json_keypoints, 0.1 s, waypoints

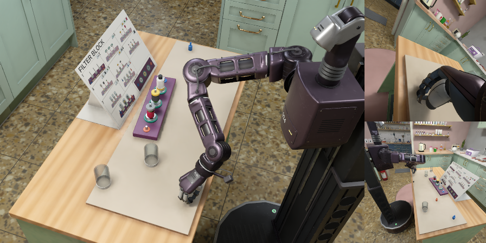R 405 60 28, 0 0 -100, 92 39 0, 10, tips 13 27 104, 20 51 105, 5 49 105, -8 34 54, -18 33 49. Base. Camera 562 749 1168, -11 -67 -74, -99 13 4
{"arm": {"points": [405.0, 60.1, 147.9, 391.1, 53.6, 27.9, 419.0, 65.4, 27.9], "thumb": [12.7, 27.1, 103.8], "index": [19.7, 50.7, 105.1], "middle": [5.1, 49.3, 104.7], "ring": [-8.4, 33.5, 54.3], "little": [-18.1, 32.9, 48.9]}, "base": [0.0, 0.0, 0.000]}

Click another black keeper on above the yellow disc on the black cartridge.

{"arm": {"points": [412.2, 38.9, 167.9, 403.2, 34.6, 47.9, 421.6, 42.3, 47.9], "thumb": [13.7, 36.5, 101.0], "index": [18.9, 44.6, 103.4], "middle": [5.1, 44.9, 102.5], "ring": [-8.4, 33.5, 51.4], "little": [-17.0, 33.9, 46.5]}, "base": [0.1, -0.1, 0.000]}
